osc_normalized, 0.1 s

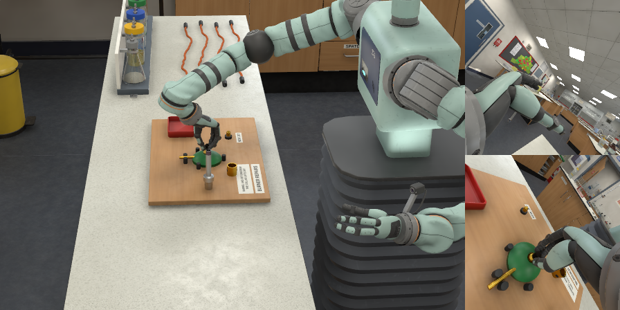R 467 -188 67, -1 0 -100, -92 -38 1, 6, tips 11 29 104, 20 51 106, 5 44 103. L 234 486 291, 92 -37 11, -32 -90 -30, 81, tips 13 10 103, 18 -89 104, 3 -89 105. Base. Camera 556 1698 1145, -7 -86 -51, -100 8 1

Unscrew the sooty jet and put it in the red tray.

[0.000, 0.000, 0.000, 0.000, 0.000, 0.000, 0.71, 0.000, 0.000, 0.000, 0.004, 0.008, 0.001, 0.000, 0.000, 0.000, 0.000, 0.000, 0.000, 0.000, 0.000, 0.000, -1.00, 0.000, 0.000, 0.000, 0.000, 0.000, 0.000, 0.000, 0.000, 0.000, 0.000, 0.000, 0.000]
